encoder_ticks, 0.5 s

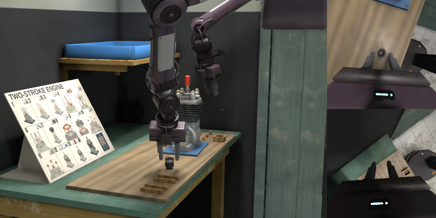R joints 87 61 -122 75 -68 -4 -133, 424 -520 186, -15 -25 -96, -85 52 0, 32. L joints 68 29 -125 86 -20 -7 -115, 412 56 59, 9 -39 -91, -97 -23 0, 40. Torso joints 917. Base. Camera -92 1473 475, 34 -92 -17, -94 -35 0
3037,2747,655,2901,1277,1997,540,32,2819,2380,622,3030,1822,1965,735,40,917,0,0,2048

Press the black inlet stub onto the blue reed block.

3038,2747,655,2901,1276,1997,540,32,2792,2350,623,2982,1835,1973,731,40,917,0,0,2048
